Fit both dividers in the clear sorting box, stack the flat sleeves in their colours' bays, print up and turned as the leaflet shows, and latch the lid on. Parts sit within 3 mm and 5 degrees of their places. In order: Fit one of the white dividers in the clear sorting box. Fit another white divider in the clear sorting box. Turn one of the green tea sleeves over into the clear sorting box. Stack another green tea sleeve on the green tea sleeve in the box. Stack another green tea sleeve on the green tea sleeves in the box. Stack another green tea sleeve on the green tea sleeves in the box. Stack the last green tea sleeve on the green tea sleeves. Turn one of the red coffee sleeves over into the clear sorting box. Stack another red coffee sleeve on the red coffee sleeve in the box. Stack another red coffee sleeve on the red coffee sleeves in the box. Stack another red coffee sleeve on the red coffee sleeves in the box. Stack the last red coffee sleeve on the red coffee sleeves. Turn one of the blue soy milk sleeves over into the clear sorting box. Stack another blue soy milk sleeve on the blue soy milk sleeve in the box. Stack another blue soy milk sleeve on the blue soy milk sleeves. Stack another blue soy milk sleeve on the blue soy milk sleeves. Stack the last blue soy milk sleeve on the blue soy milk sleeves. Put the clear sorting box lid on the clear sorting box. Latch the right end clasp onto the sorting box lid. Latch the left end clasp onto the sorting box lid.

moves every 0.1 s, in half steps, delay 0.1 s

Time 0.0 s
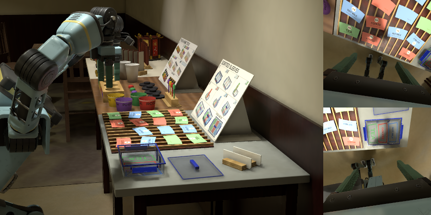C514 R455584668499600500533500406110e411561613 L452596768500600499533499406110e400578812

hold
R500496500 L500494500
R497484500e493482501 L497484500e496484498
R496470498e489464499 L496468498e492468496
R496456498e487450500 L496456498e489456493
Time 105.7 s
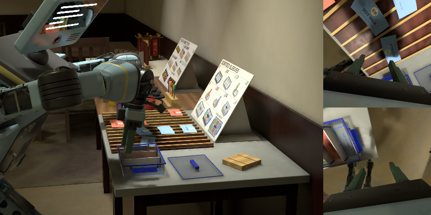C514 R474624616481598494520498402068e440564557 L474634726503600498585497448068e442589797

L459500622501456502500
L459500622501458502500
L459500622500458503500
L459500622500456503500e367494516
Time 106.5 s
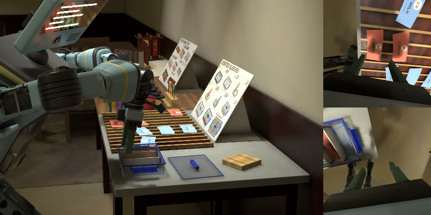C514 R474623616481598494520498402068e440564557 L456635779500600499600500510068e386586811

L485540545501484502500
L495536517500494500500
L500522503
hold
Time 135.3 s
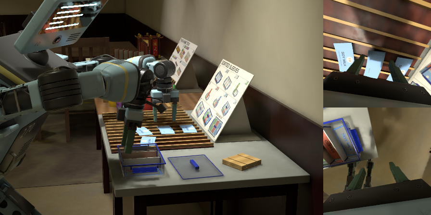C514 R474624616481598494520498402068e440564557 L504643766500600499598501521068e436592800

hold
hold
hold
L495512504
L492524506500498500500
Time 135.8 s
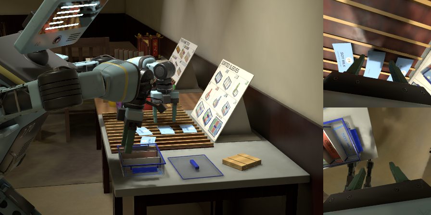C514 R474624616481598494520498402068e440564557 L504643766500600500598500521068e436592800

L494530505
L497526502500500500497e498498501
L498520501500500500496
L500514500
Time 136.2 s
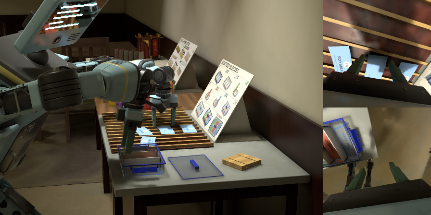C514 R474624616481598494520498402068e440564557 L503649767500600500598500522065e435593801

L500508500500500500497
hold
L502500499500500500497
hold
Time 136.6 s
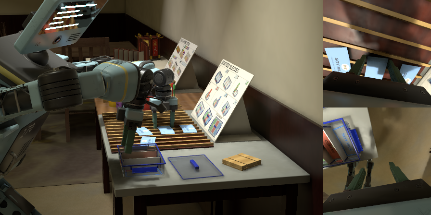C514 R474624616481598494520498402068e440564557 L503651767500600500598500522061e434593801

L500500500500500500497
hold
L500500500500500500497
hold
R501500502502498499504 L500496500
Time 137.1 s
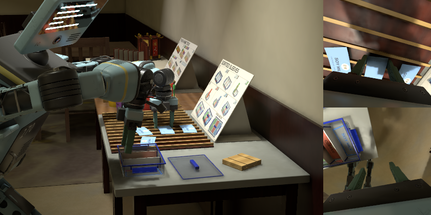C514 R474624616481598494520498402068e440564557 L503651767500600500598500522056e435593801

R508494507509496495500 L500478500500500500496
R515488516517494492500 L499456496498500501508
R522482528526488487500 L498432478491498502500
R530476538533484481500 L497418454481498505500
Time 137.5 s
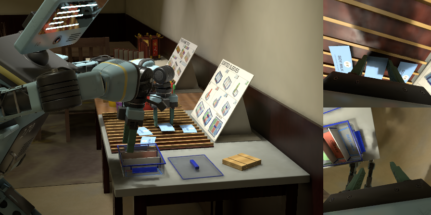C514 R476622618484599500523503403072e439564556 L503646767500600499598501522056e435592801

R535470544541484478500e487514477 L494428418466498509500
R537468547545482477500e488522476 L493444388455496511500
R537464547545480477500e490526478 L491456374449494513500
R537464547545480477500 L490458372446494512500
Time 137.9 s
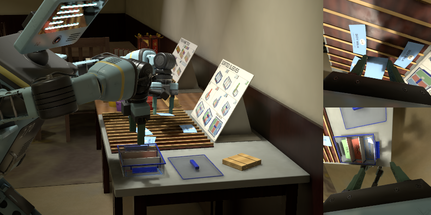C514 R483616627498596527537526411072e437568551 L502631750495597477597510523056e438590799

R536464548547482475500 L490460372444494514500
R536462548547482475500 L492456371444494514500e523508484
R536462545544480475500 L493456373446494512500
R535460547544480475500 L493456375446494512500
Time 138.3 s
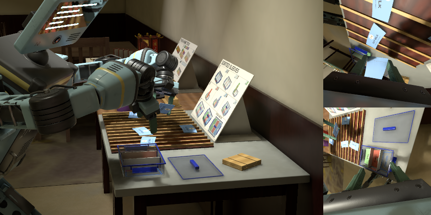C514 R491608638508581558555545430072e436576548 L500622723488580441594528519056e443592796

R533458548545480477500 L493454375446494512500
R533460548545480477500e513552513 L492454378446494512500
R532460543545482477500 L494458390450494512500
R532458543547482475500 L495464404456496509500
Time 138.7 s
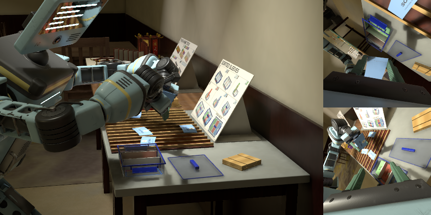C514 R498599648509556582572553456072e439587550 L499612697485550415590542509056e448597791

R531458542547480475500 L496474431468496508500
R529460543545480477500 L499482457478496505500
R524466550539484479500 L499492480
R520474553530488483500e527536560
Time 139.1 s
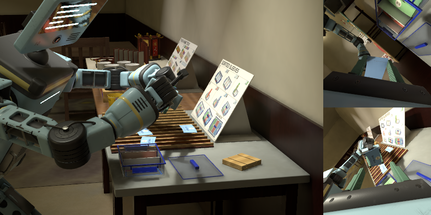C514 R505590657503523597586549486072e445601559 L498606681485527405588548500056e452603786

R512484550518492491500e519520546 L500500500500500500500
R504496540507498497500e512508528
R500500523
hold
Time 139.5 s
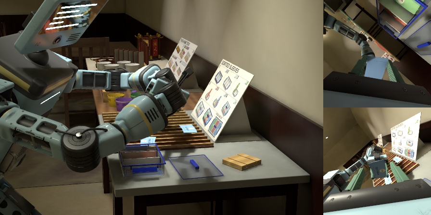C514 R508587667498508600590543498072e449606570 L498605680485526404587549500056e452604786

R500500500500500500500
hold
hold
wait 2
R495504519501500502500
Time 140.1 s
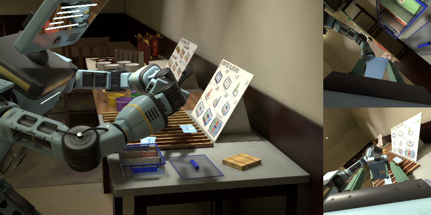C514 R507587668498508600590543498072e449606570 L498605680485526404587548500056e452604786

R492508537501498502497
R492508545501498502500
R496506537500500500497
R499504521
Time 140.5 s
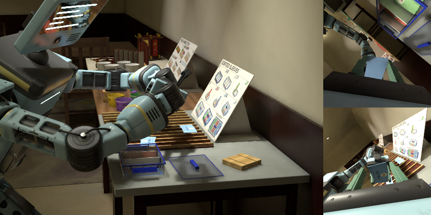C514 R506588676497507600590544499066e451607574 L498605680485526404587548500056e452604786

R501500507500500500497
R500500500
R499500498500500500497
hold
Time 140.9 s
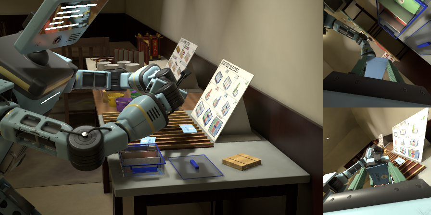C514 R506588677498507600590544499060e451608575 L498605680485526404587548500056e452604786

R500500500500500500497
hold
R500500500500500500497
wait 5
L500500500500500500514
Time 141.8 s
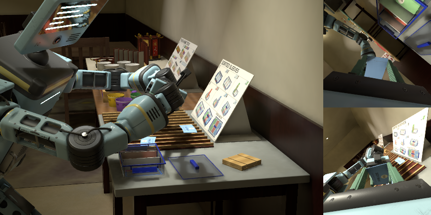C514 R506588677498507600590544499056e451608575 L498605680485526404588548500056e452604786

hold
hold
hold
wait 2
L503494520e492486512
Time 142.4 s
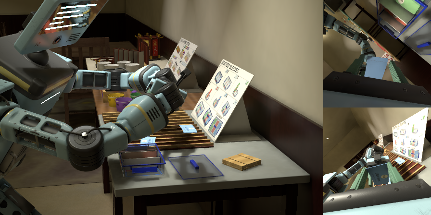C514 R506588677498507600590544499056e451608575 L498605680485526404588548500070e452604786

R500500497 L507490543500502497497e485486517
R501498479498500501500 L506490559506506485500
R500502462495502504500e489488468 L505498557510510471500
R498516458482508509500 L503506539516512459500
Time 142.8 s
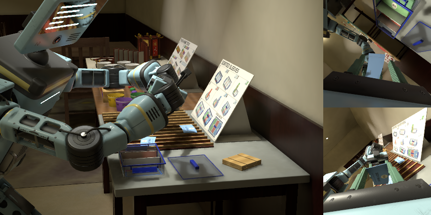C514 R506588674498508600589545498056e451607574 L499604690485529406591542498067e450601789

R493530469467514516500 L498516517518516452500
R493540478458518521500 L495518509518520449500
R492546481455518523500 L493520508518520449500
R491546479455518523500 L495520507517522451500
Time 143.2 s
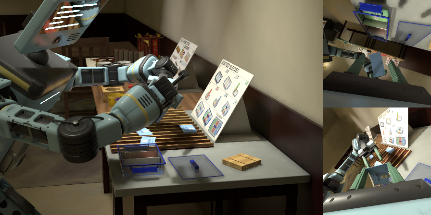C514 R505595668506533594582553477056e448598565 L499607694487547412599508490067e449599790

R488546476453520525500e497422490 L496518508517524451500
R488546476453520525500e496420501 L496518508515524452500e498488504
R487544474453520525500 L496518508515526452500
R486540476453520525500 L496516508514528453500
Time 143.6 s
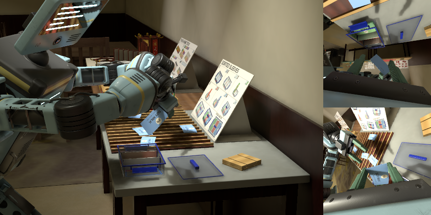C514 R503605663509564576567553448056e447582562 L498611695492561421592475472067e449598791

R484548474453520525500 L495520507513530456500
R486542473452518523500 L496518508512532454500
R486540473452518523500e509452547 L495518509513534456500
R486540473453520525500e510454554 L495518509513536459500
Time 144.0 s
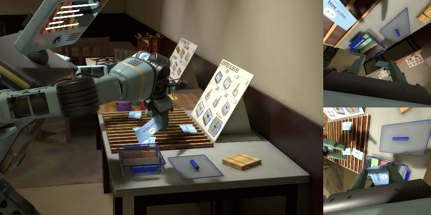C514 R499615657505588548549540423056e449571568 L497615697497570429570450448067e449597791

R483540472455520523500 L495516507513536459500
R483538472455518523500 L495516507513538462500
R483536472455518523500 L493518508514540463500
R483532475458518521500 L493518508514542466500
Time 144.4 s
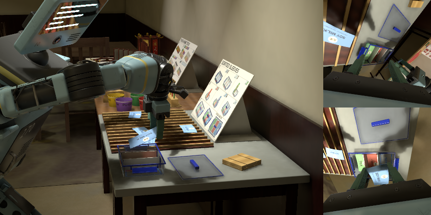C514 R496623650493598516531517407056e451563580 L496618699501577437536441428067e449597791

R485530478464516519500 L493518508514544466500
R492534486477510513500 L493516508513544469500e505494496
R495536494488504507500 L493516508515546470500
R498522497 L493516508516546472500
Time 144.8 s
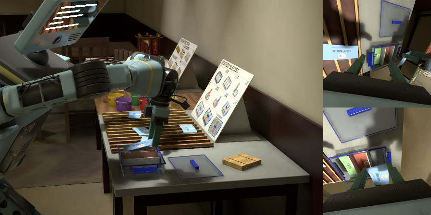C514 R493630647482598495521499402056e454564590 L494622701501583445495445417067e449597790

R500506500 L493518508516548475500
L492518509517548476500
L492516509518550478500
L495516509518550481500
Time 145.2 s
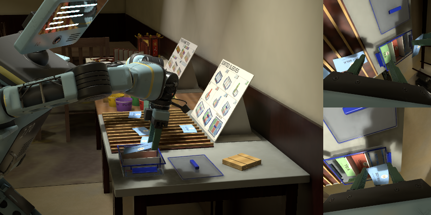C514 R493632646481598493521497402056e454566591 L493626702500590455456460420067e451598788

L495516509519550482500
L493516511520550484500
L492514509522550485500e518492483
L493514511523550487500e518490483
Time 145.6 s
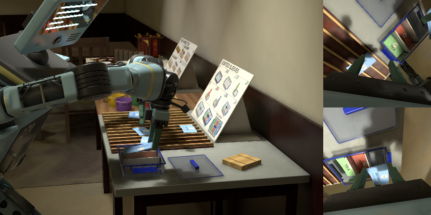C514 R493632646481598494521498402056e454566591 L491630704497595470424478438067e454598785

L494514512524550488500e518492481
L496516511524550488500
L496518511524548491500
L495530509522542493500
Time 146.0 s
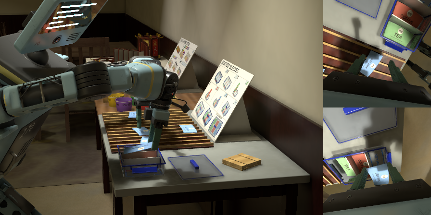C514 R493632646482598494521498402056e454565591 L490633707498599488405494469067e458596781

L496540508519536495500
L498546504513522497500
L500540503
L500524500
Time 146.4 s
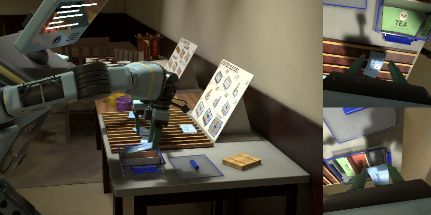C514 R493632646481598494521498402056e454566591 L489641708500600500401500490067e460598778

hold
hold
hold
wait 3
R504514499
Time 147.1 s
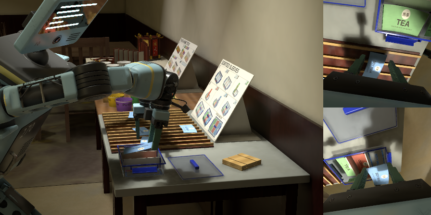C514 R493632646482598494521498402056e454566591 L489643708500600500401500489067e460600778

R508530501503502500500
R507540502e504518502
R503538500e504512505
R500532500
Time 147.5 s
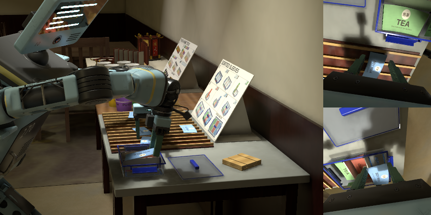C514 R495638647481598495520499402056e455568592 L489643708500600500401500489067e460600778

R500524500
R500512500
R500504500500500500512
R500500500
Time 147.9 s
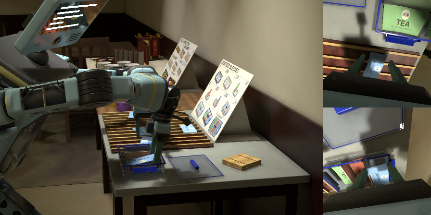C514 R494642647481598495520499402056e456571592 L489643708500600500401500489067e460600778

hold
hold
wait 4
R499476498 L497514500500498500500
R495456491 L496526501500496500500
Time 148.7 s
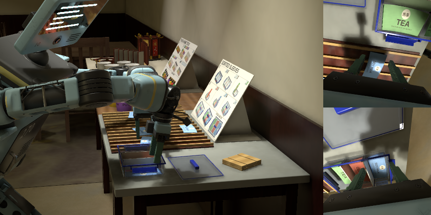C514 R495642647481598495520499402068e456571592 L489643708500600500401500489067e460600778

R478450459 L496530501
R458460421e470462414 L498526501e495504504
R446466394e455462390 L499520498
R442472385e446470387 L502512499
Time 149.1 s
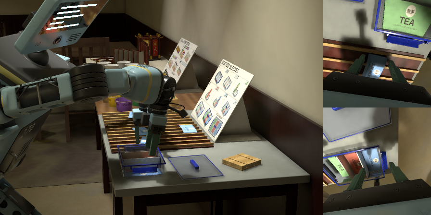C514 R490633638481598495520499402068e452564582 L489649708499600500401500487067e459602779

R439474382e436478387 L504508502
R439474385e429482395 L507502502500500500497
R442476392498500501500e428490407 L508498501
R449480405e433498423 L508500501500500500497
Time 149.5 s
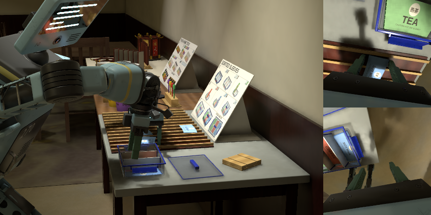C514 R477627613482598495520499402068e438559558 L490651708500600500401500487064e459603779

R462486430e448502444
R477490455e465500466 L503500500500500500497
R488496479
R497498493 L500500500500500500497
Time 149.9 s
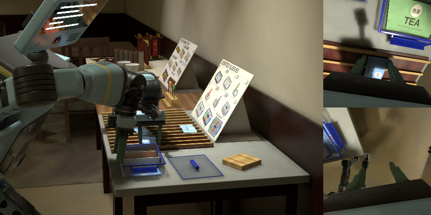C514 R469624598481598495520499402068e427559545 L491651709500600500401500487058e459602778

hold
hold
L500480500
L502456499499498498500
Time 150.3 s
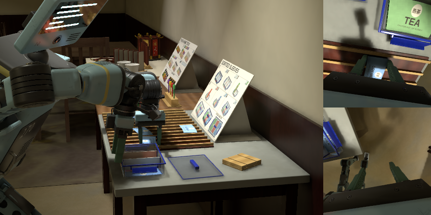C514 R468623597481598495520499402068e426559544 L491651709499600500401499487056e459602778

L502432486499488498500
L502424470499476498500
L503444452498464497500
L504472438496454495500
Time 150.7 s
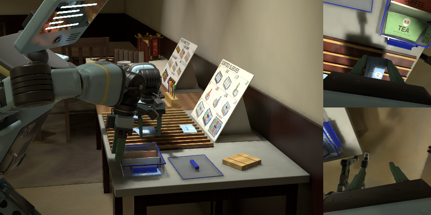C514 R468623597481598495520499402068e426558544 L491638705501600499402501478056e462598776

L506486431495448497500e531492452
L506488431495448497500
R500500500 L506490431493446495500
L506490431495446494500
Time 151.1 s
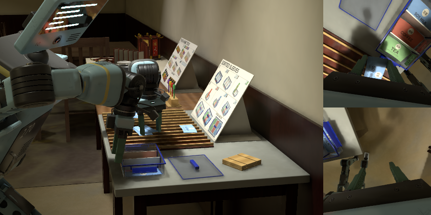C514 R468623597481598495520499402068e426559544 L492633691504600497417502445056e469596765

L506490431495448494500
L505492432495448497500
L506492434493446495500e518488439
L506490434495448494500e516468443
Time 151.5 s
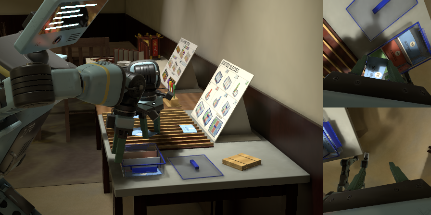C514 R468623597481598495520499402068e426559544 L493631676510599496445502417056e474596752

L506490434495448494500e515468439
L505490432495448497500e512482434
L506490434493448495500e508490430
L506490434493448495500e505490429
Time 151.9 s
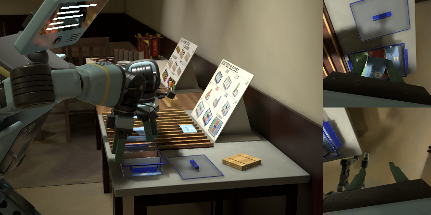C514 R468624597481598495520499402068e426559544 L495629662515599498481500402056e477590738

L505494439495452497500
L504496451496460495500
L502508468498474497500
L500522484499488498500
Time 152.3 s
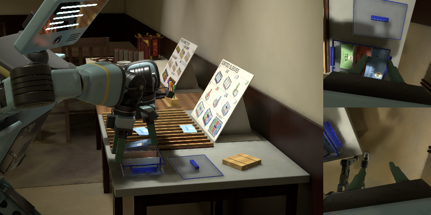C514 R468624597481598495520499402068e426559544 L496627649518598500516497401056e478589724

L501518494499496498500
hold
hold
hold
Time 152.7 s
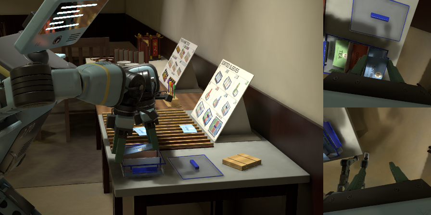C514 R468623597481598495520499402068e426559544 L496630647519598501522496402056e478590722

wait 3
L504514502500500497500
L510530503501502494500
L507538502
L503536500
